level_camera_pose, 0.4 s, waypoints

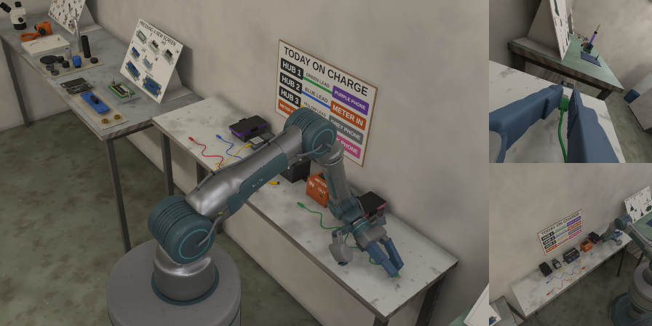R 449 1133 1009, 53 34 -78, -80 -11 -59, 14. Base. Camera 2024, 1 59 80, 100 -1 0
R612783502553534422420489441014 B500500500

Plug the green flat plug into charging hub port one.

R612778502552534421419489442008
